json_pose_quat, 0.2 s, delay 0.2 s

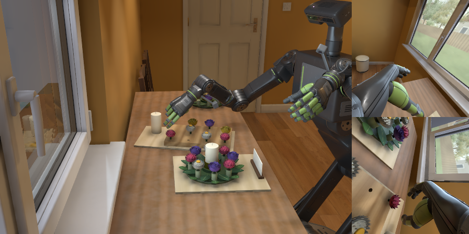R 645 -225 953, 46 -44 -77, 69 72 -1, 52, tips 15 13 124, 23 80 125, 6 81 125, -10 41 66, -21 39 59. L 441 331 1188, 78 -34 -53, -43 -90 -6, 96, tips 15 12 123, 21 -106 124, 4 -106 125, -13 -107 122, -28 -104 102. Base. Camera 1128 1278 1585, -30 -88 -36, -95 32 -1
{"right": {"position": [0.645, -0.225, 0.953], "rotation": [0.313, 0.349, 0.874, -0.129], "gripper": 0.052, "thumb": [0.015, 0.013, 0.124], "index": [0.023, 0.080, 0.125], "middle": [0.006, 0.081, 0.125], "ring": [-0.010, 0.041, 0.066], "little": [-0.021, 0.039, 0.059]}, "left": {"position": [0.441, 0.331, 1.188], "rotation": [0.080, 0.850, -0.209, 0.476], "gripper": 0.096, "thumb": [0.015, 0.012, 0.123], "index": [0.021, -0.106, 0.124], "middle": [0.004, -0.106, 0.125], "ring": [-0.013, -0.107, 0.122], "little": [-0.028, -0.104, 0.102]}, "base": [0.000, 0.000, 0.000]}

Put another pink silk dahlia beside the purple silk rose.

{"right": {"position": [0.644, -0.222, 0.915], "rotation": [0.315, 0.350, 0.873, -0.126], "ring": [-0.010, 0.041, 0.065], "little": [-0.021, 0.039, 0.060]}, "left": {"position": [0.442, 0.331, 1.188], "rotation": [0.080, 0.850, -0.210, 0.476]}}
